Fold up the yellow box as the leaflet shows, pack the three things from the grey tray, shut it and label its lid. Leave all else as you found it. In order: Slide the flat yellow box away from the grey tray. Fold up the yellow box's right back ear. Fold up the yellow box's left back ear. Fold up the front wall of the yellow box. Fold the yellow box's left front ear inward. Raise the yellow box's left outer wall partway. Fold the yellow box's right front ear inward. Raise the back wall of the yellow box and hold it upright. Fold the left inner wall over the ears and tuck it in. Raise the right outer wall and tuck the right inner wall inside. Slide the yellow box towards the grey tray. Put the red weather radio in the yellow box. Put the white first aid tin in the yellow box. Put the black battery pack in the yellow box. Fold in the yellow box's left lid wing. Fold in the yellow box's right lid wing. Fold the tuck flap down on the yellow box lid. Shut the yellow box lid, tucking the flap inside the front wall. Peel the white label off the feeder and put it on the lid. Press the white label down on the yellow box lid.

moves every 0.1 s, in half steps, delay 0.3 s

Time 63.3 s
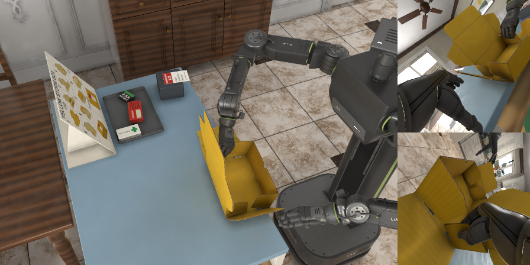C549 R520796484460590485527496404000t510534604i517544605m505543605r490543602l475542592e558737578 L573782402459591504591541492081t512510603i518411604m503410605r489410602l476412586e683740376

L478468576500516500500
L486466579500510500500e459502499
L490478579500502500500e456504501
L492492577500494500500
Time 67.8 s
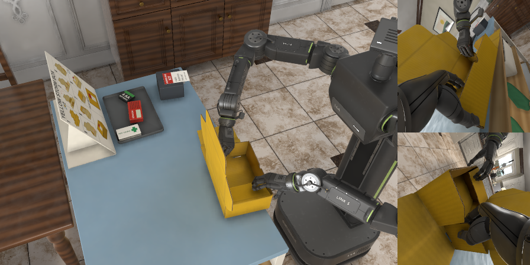C549 R520796484459590485527496404000t510534604i517544605m505543605r490542602l475542592e558738578 L557792439470595501583527451069t512500604i517422605m504416605r489420602l477421590e646748379

Lm500504500
L495500494498510497500m500504501
L488502484496524495500m500505501
L480504477494536492500
L476504473494540492500i499500500
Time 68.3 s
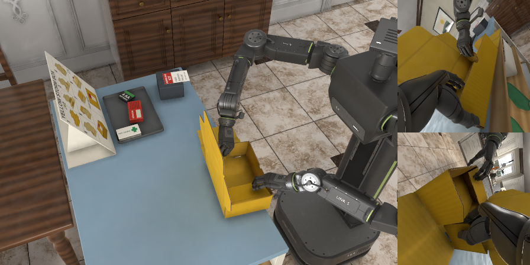C549 R520796484459590485527496404000t510534604i517544605m505543605r490542602l475542592e559737578 L557792439470595501583527451068t512500604i518422605m503419605r489421602l476420590e646748379

L478502474495538491500
L483502481497536490500
L487502487497534490500
L488504491499532488500t499499500m500503500
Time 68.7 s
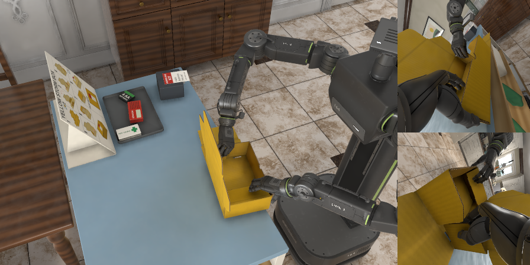C549 R520796484459590485527496404000t510534604i517544605m505543605r490542602l475542592e559737578 L554793435475597504572521434066t513501604i518422605m504421606r489421602l477420590e644744379

L489504493499532488500
Rm499490494l499499500 L491504492499532488500
L490506490496534488500m499501500
L490508490495536486500
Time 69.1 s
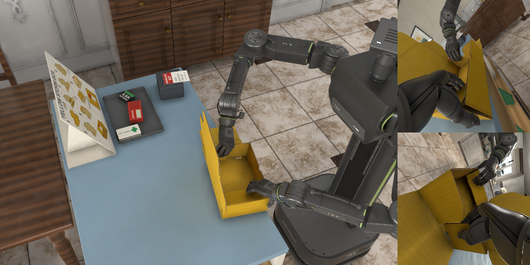C549 R520796484459590485527496404000t510534604i517544605m505543605r490542602l475542592e559737578 L551793433482598507559517421066t513500604i517422605m504422605r489421602l477420590e639744381

L489508489493536485500e445500530
L489510489493536485500m500501500
L493512491486528485500
L496514495477516487500
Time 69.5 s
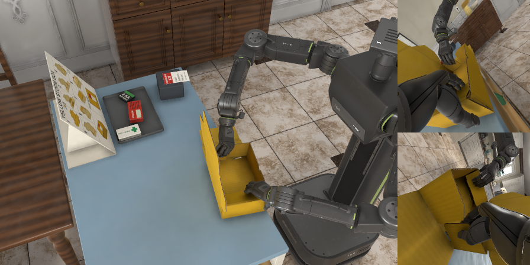C549 R520796484459590485527496404000t510534604i517544605m505543605r490542602l474542593e559737578 L550794431490599508543512410066t512500604i517422605m503422605r489421602l477420590e633746384

L500518497469508489500
L502520499464504490500
L502520499464504490500m501501501
L502518499465504491500
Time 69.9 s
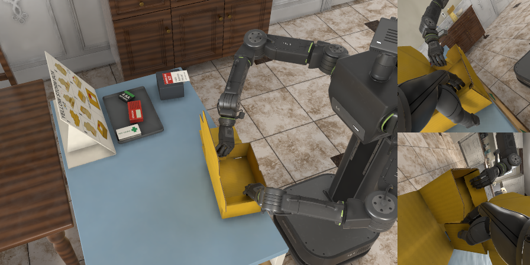C549 R520796484459590485527496404000t510534604i517544605m504543605r490542602l474542593e559737578 L549796430499600501529501404066t512500604i517422605m503422605r489421602l477420590e625745388

L502514499472502494500m501500501
hold
hold
L503502500
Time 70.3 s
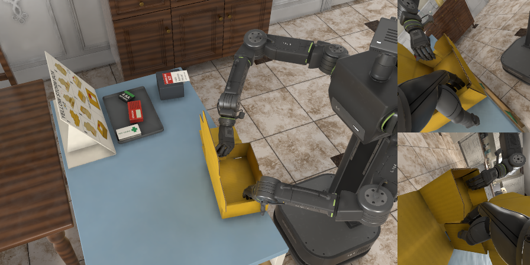C549 R520796484459590485527496404000t510534604i517544605m504543605r490542602l474542593e559737578 L549799429505598481526480405066t512500604i517422605m504422605r489421602l477420590e620742391

Lm499501500
hold
Lt500496500i500503500m499500500r500504500l500503501
Lt500494500i500504500m500499500r500505500l500504502
Li500505500r500505500
Lt500495500i500499500r500500501l500506501
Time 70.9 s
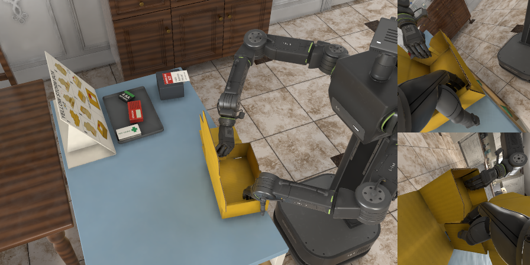C549 R520796484459590485527496404000t510534604i517544605m504543605r490542602l474542593e559737578 L549800429506597477526476406066t512500604i517422605m503421606r489421602l477420590e619741393

Lt500495500r500499500l500505500
Lt500495500l500503500
Lt500495500l500499499
Lt500496500l500494498
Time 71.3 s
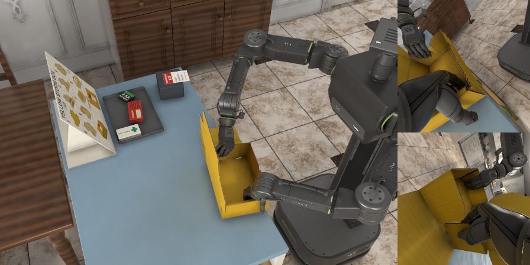C549 R520796484459590485527496404000t510534604i517544605m504543605r490542602l474542593e559737578 L549800429506597476526476406059t513493604i517422605m503420606r489423602l477430593e619741393

Lt500496500
Lt500499500i500501500r500501500
Lt500495500i500505501m500503500r500502500
Lt500495500
Li500505500r500502500
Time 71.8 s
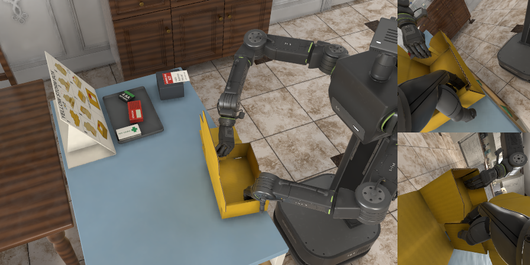C549 R520796484459590485527496404000t510534604i517544605m504543605r490542602l474542593e559737578 L549800429506597477526476406054t513487604i517422605m503420605r489422602l478428592e619741393

Lt500496500i500505500m500503500
L500498497503502500500i500505500r500502500
L497498492514502502500t500496499i500505500m500503500
L495496486525504506500i500506500
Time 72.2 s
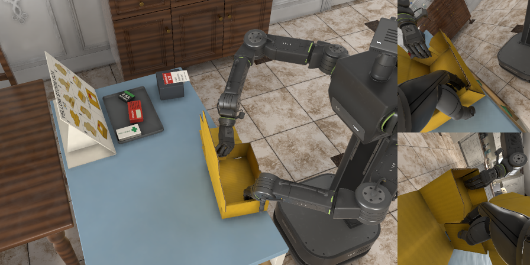C549 R520796484459590485527496404000t510534604i517544605m504543605r490542602l474542593e559737578 L549800429506597477526476406048t513484604i517425606m503422606r489424602l478427592e619741393

L494496482532504508500m500503500r500502500
L494496479535506509500t500497500e512526493
L494496479537506509500m500502500e508528497
L494496482531504507500t500497500i500504500m500502500r500501500
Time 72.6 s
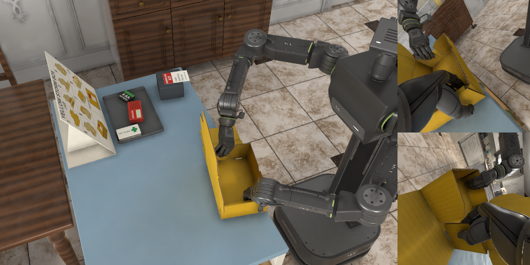C549 R520796484459590485527496404000t510534604i517544605m504543605r490542602l474542593e559737578 L548800428504599485525485404041t513480604i517427606m503425606r489426602l478427592e620743392

L494500489512502503500i500504500m500503500r500501500
Lt500498500i500505500
Lm500503499r500501500
Rt504530483i499481489m500490495l498499500 L503500500497500500500t500498499i500505499m500503499r500501500
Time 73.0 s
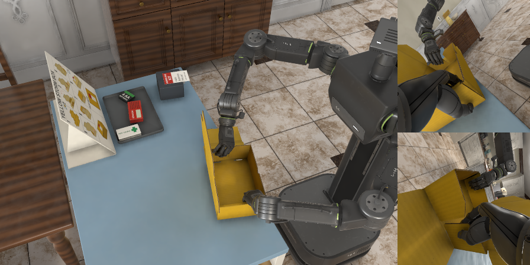C549 R520796484459590485527496404000t510534604i517544605m504543605r490542602l474542593e559737578 L547799425499600505522505403037t513477604i517429606m503427606r489427602l478427592e622747391

Lt500497499r500501500
Lt500496499i500505499m500503500r500501500
R503498500500500500500i499482490m497492497l503497499 Lt500495499i500505500r500502500
Lt501494499i500506500m500503500
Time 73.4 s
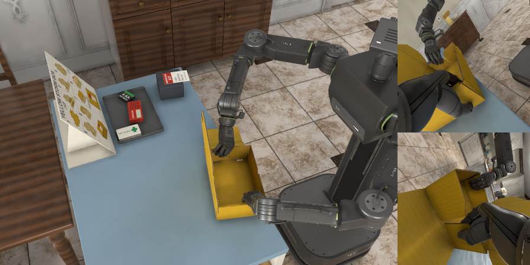C549 R520796484459590485527496404000t510534604i517544605m506543605r490542602l474542593e559737578 L546800425499600504522504402033t513476603i517431605m503429605r489428602l478426592e622748391

Lt501493499i500506500m500503500r500502500l499499500
Rm500490494l502498499 Lt501492498i500507499m500504499r500502500
Lt501490497i500507499m500504499r500502500
Rm502489494l501499499 Lt501490497i500508499m500504500r500502500
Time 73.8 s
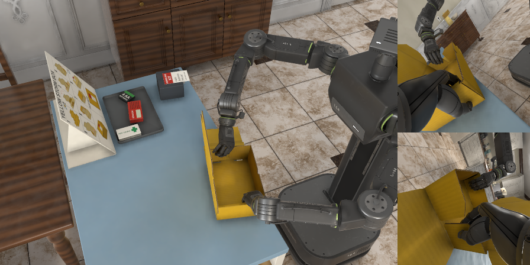C549 R520796484459590485527496404000t510534604i517544605m503543605r490543602l475541593e559737578 L546800425499600503522503402029t513474603i517434605m503431605r489430602l478426592e622747391

Rm503488493l500499500 Lt500490497i500508499m500504500r500502500
L501498502503500500500t500489497i500508499r500502500
L501498502507500502500t501487495i500509498m500504499r500502500
Rm501489494l500499499 L501496502508500501500t501485494i500510498m500505499r500503500
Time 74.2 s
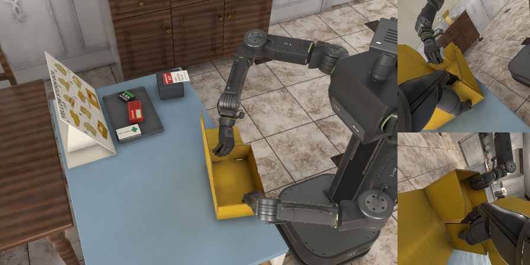C549 R520796484459590485527496404000t509534604i517544605m502542605r490542602l475541592e559737578 L547800425499600503522503402023t514471603i518436605m503434605r489432602l477425592e622747391

L501496502507500502500t501484494
L501500504494500499500t501484494i499511498m500505499r500503500
L501506507480500497500t501483493m500505499
Rl498499500 L500508510471500495500t502481492i499512497m500506498r500503500
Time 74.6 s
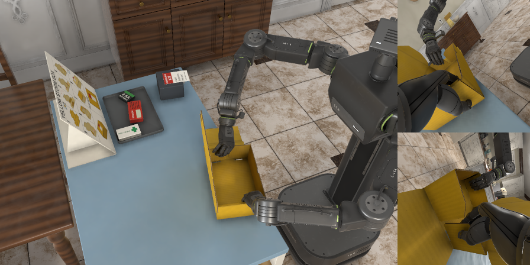C549 R520796484459590485527496404000t510534604i517544605m503543605r490542602l475541592e559737578 L546799425499600507522507403021t514470603i518437605m503435605r489434602l477425592e622748391

L500510510465500494500t502480491l500501500
R502500499t503530484r500498499l503498499 L500514510463500491500t502478490i500512497r500503500
L500518510463500491500t503476489i500512498m500505500
Rl501498499 L501518507472500494500t503473487r500503500l500501500
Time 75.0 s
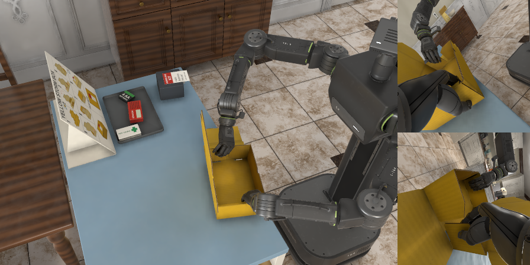C549 R520796484459590485527496404000t510534604i517544605m503543605r490542602l475542592e559737578 L546800425500600497522497402021t513471603i517438605m503436604r489435602l477425592e621747391

Lt503471486
Rt504530483l499500500 L502516499499500498500i500513497m500506499r500504499l500501500
L502516496510500500500
L504514495517498502500t504470485l500501500
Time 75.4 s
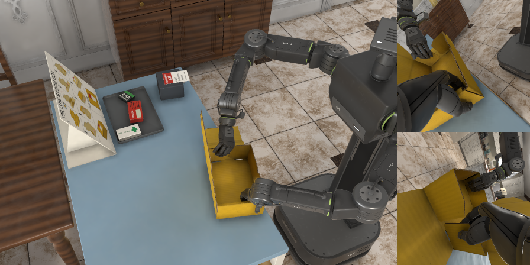C549 R520796484459590485527496404000t509533604i517544605m503542605r490542602l475541592e559737578 L546800426504598479521479405023t513474604i517440604m503437604r489437602l477427592e617743394

L502512493521498504500
Rr500499500l502498500 L502510493528500506500e515522491
L504506492532500506500
L504506495526500505500
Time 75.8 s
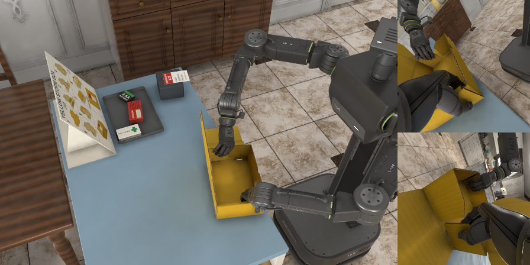C549 R520796484459590485527496404000t509534604i517544605m503543605r490542602l475541592e558737578 L546800426503599487521486403021t513473604i518441603m503438604r489438601l477428592e618744393

Rr500498499l499500500 Lt503474488i499515497m500507498r501505499l500501500
hold
Lt502477489
Rt503530484i499480489l502499499
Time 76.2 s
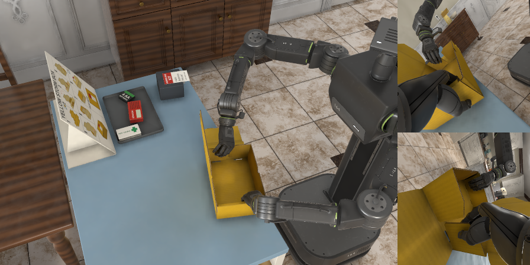C549 R520796484459590485527496404000t510534604i517544605m503542605r489542602l476540592e559737578 L546800425499600503521503402018t513469602i518440604m503438604r489437602l477429592e621747391

hold
Rl500499500
hold
hold
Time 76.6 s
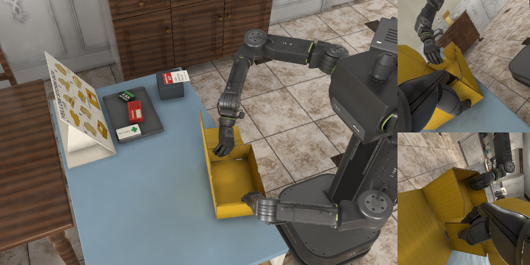C549 R520796484459590485527496404000t509534604i517544605m503542605r489542602l476540592e559737578 L546800425499600504521504402016t513469602i517442604m503440604r490439601l477429592e622748391

L501502502
Rl499500500 L501500502504500502500
L503496500507500502500
L503492500508500501500t503477490i500513496r500504500l500501500
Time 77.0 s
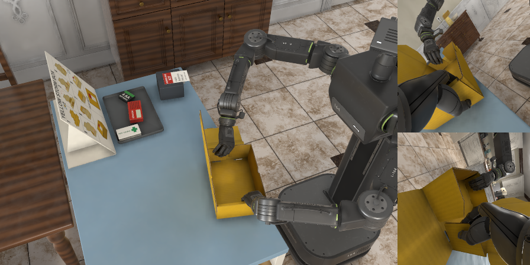C549 R520796484459590485527496404000t509534604i517544605m503542605r489542602l476540592e559737578 L546800425499600504522504402015t513469602i517442604m503440604r490439601l477430592e622748391

Rl502499499 L501494502499500498500t503476489i500516495m501506498
L499500506485500497500m501507498r500505499
L499506508471500495500i500516494r500506499l500501500
Rl499500500 L499510511465500494500t502478489i500516494
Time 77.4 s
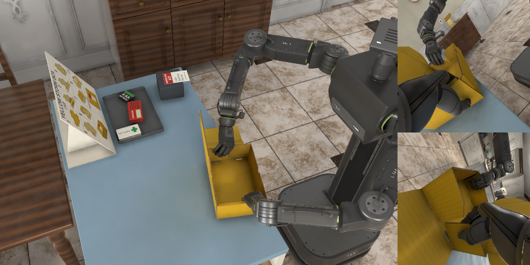C549 R520796484459590485527496404000t509533604i517544605m503542605r489541602l475541592e559737578 L547800425498600507521507403013t513467602i517443605m503440604r490439602l477430592e622749391

L500510513462500494500t502478489i500514495
L500514513464500493500t502477489m500503500
Rr500499500l501499500 L500516510469500493500r500503500e475480520
Lt502475487i499511496e481490515
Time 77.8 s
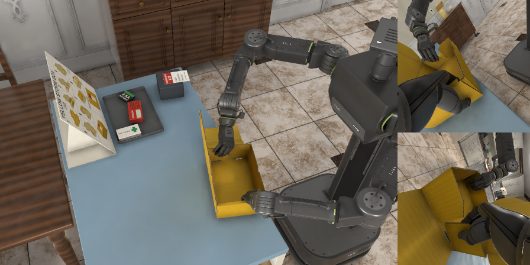C549 R520796484459590485527496404000t509533604i517544605m503542605r489541602l476540591e559737578 L546800425501600492521492403008t514466602i518447603m504444603r490443601l477431592e620746392

L501514502499500498500t502474487m500501500
R502502499 L502512499511500501500t503472485i500509498m500502500r500502500
Rt503530483r501498500l499500500 L502512496521500504500
L501510494524500504500
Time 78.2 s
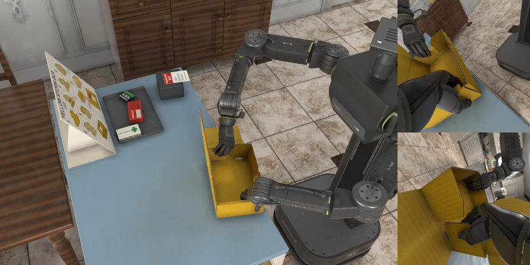C549 R520796485459590485526496404000t509533604i517544605m503542605r489541602l476540592e559737578 L546801426504597477521477405009t514468603i517449603m504445603r490445601l477431592e617742394

Rl501500500 L502508493529500505500
L504504495533500507500i499509497r500503499
L502504496529500505500t502476487i499510496m500502499r500504499
Lt503476487i499513495m500505498
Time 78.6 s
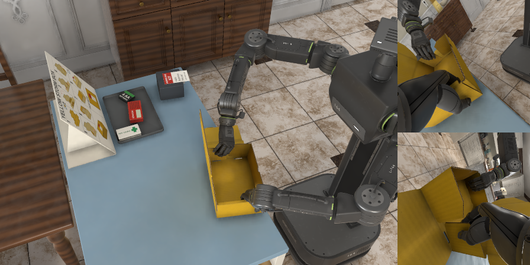C549 R520796484459590485526496404000t509533604i517544605m503542605r490541603l476540592e559737578 L546801426502599489521489403006t514466602i518448604m504446604r490445602l477431592e619744393

L501502502t503477488r500505499l500501500
hold
hold
L501510502503498500500r500506498
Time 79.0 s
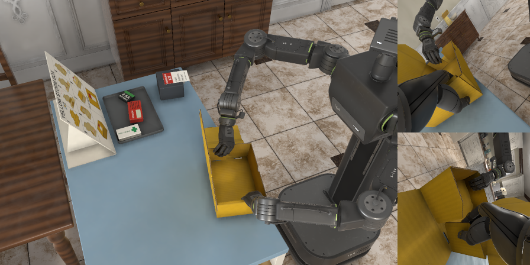C549 R520796484459590485526496404000t510534604i517545605m503542605r490540603l477540592e559737578 L546801425499600503521503402004t514463602i518448604m504445604r490444602l477431592e621749391

L501518502
L503524500
L500530500497498500500
L500538500493498498500t503475486i499511496m500503499r501504499l500501500e493508508
L502542499492498496500e489508509
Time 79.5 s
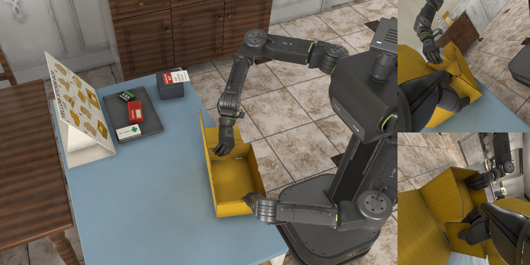C549 R520796485459590485527496404000t510534604i517545605m503542605r490540603l477540592e559737578 L547801425499600504521505402004t514464602i518448604m504446603r489445602l477432592e622749391

L502542499e495506506
Rm501490494r500498499 Le496508505
L502536499
hold
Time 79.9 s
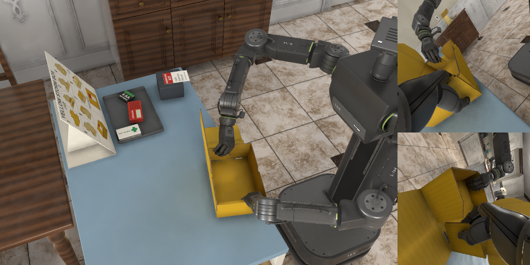C549 R520796485459590485527496404000t510534604i517545605m503542605r490541603l477540592e558737578 L547802425498600501521502402004t513463602i517448604m504446603r490444602l477432592e621749392

hold
hold
hold
hold
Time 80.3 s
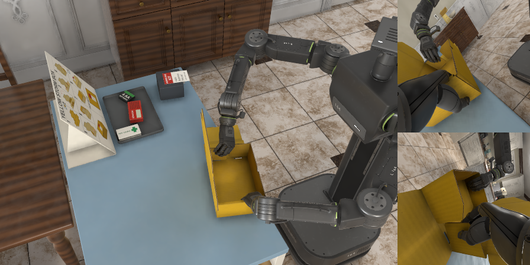C549 R520796485459590485527496404000t510534604i517545605m503542605r489540603l477540592e558737578 L546803425498600501521501402004t513463602i517448604m504446603r490444602l477433592e621748392

Rt502530484m501489494r500498499e504530505
Re507556509
Rm501491495e511582507
Rm499494497e514584505
Rm498496498r501498499e516588498
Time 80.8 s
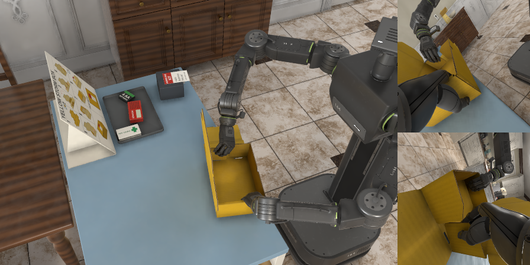C549 R520796485459590485527496404000t510533604i517545605m505542605r489540603l477540592e559738578 L546803425498600501521501402004t513463602i517448604m504446603r490444602l477433592e621748392

Re518584494
Rm499493496e520586487
Re523586480
Ri499479488m499492495e526590472
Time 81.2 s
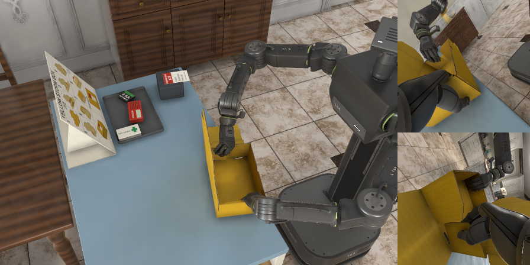C549 R520795485459590485527496404000t510534604i517545605m505543605r489540602l477540592e561752579 L546803425498600501521501402004t513463602i517448604m504446603r490444602l477433592e621748392

Re529590465
Rt500522490i499485493m500494498r500498499e529582460 L502528499t503482491i500508497m500503499r500502499l500501500
Rt500507498i500495499m502498500r500499500 L502510499t501495498i500502499m500501500r500501500l500501500
R499500498t500499500i500501500m502501500r500501500l500501500 L502492499t500501500i500499500m500499500r500499500l500499500
